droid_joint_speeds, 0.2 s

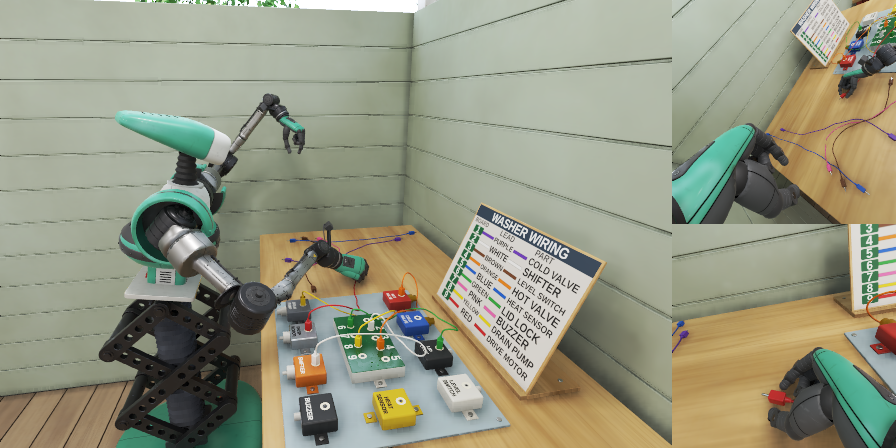R joints 59 40 -64 108 21 -54 108, 592 -21 14, 27 65 -71, 93 -37 1, 15, tips 16 26 125, 15 68 125, 7 44 74, -10 40 66, -21 39 59. L joints 135 78 -76 91 109 -101 -8, 422 386 380, 0 -1 -100, -85 52 0, 16, tips 15 -25 124, 16 -68 125, 7 -43 74, -10 -40 65, -21 -39 60. Torso joints 205. Base. Camera 298 -1207 594, 17 93 -32, 98 -18 0

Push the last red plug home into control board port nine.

[0.10, 0.03, -0.12, -0.03, 0.06, 0.08, 0.04, 0.94, -0.001, 0.018, 0.000, 0.000, -0.013, 0.000, 0.000, 0.000, 0.000, 0.000, 0.000, 0.000, 0.000, 0.000, 0.000, 0.00, 0.00, 0.00, 0.00, 0.00, 0.00, 0.00, 0.84, 0.000, 0.000, 0.000, 0.000, 0.000, 0.000, 0.000, 0.000, 0.000, 0.000, 0.000, 0.000, 0.000, 0.000, 0.000, 0.001, 0.000, 0.000, 0.00]
